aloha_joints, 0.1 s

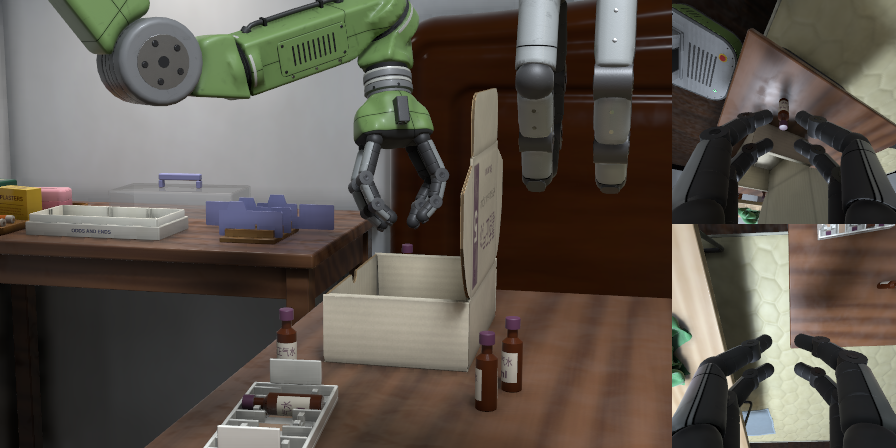R joints 7 28 56 20 133 130 36, 632 -268 231, 0 0 -100, 0 100 0, 23, tips 18 -20 147, 18 19 146, -18 19 146, -18 -20 146. L joints 45 -8 34 80 77 -143 -132, 398 396 95, 17 -29 -94, 87 50 0, 24, tips 18 20 146, 18 -20 146, -18 -20 146, -18 20 146. Torso joints 775. Base. Camera 661 -846 286, -26 95 -16, 96 27 0
[0.786, -0.144, 0.600, 1.405, 1.345, -2.498, -2.304, 0.19, 0.018, 0.020, 0.146, 0.018, -0.020, 0.146, -0.018, -0.020, 0.146, -0.018, 0.020, 0.146, 0.128, 0.483, 0.973, 0.344, 2.328, 2.260, 0.629, 0.19, 0.018, -0.020, 0.147, 0.018, 0.019, 0.146, -0.018, 0.019, 0.146, -0.018, -0.020, 0.146, 0.775, 0.000, 0.000, 0.000]

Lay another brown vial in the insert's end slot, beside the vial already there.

[0.782, -0.127, 0.543, 1.411, 1.289, -2.430, -2.364, 0.19, 0.018, 0.020, 0.146, 0.018, -0.020, 0.146, -0.018, -0.020, 0.146, -0.018, 0.020, 0.146, 0.128, 0.483, 0.973, 0.344, 2.328, 2.260, 0.629, 0.19, 0.018, -0.020, 0.147, 0.018, 0.020, 0.146, -0.018, 0.020, 0.146, -0.018, -0.020, 0.146, 0.775, 0.000, 0.000, 0.000]
